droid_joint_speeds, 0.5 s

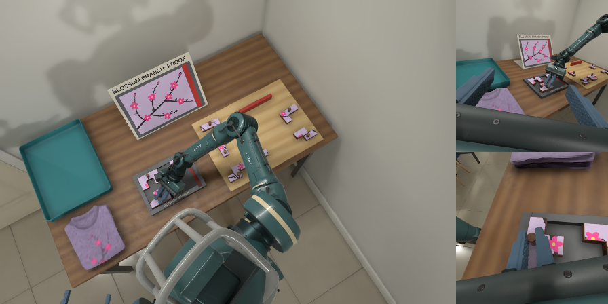R joints 84 29 -130 89 -8 23 -109, 418 -12 51, -8 77 -63, 99 11 0, 12. L joints -32 14 61 131 -59 84 -67, 261 327 287, 67 -74 -8, -74 -66 -11, 110. Torso joints 414. Base. Camera 37 -42 1349, 25 -23 -94, -67 -74 0

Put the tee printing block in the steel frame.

[-0.07, -0.02, 0.02, -0.05, -0.01, -0.01, -0.02, 1.00, 0.00, 0.00, 0.00, 0.00, 0.00, 0.00, 0.00, 0.00, 0.000, 0.000, 0.000, 0.000]
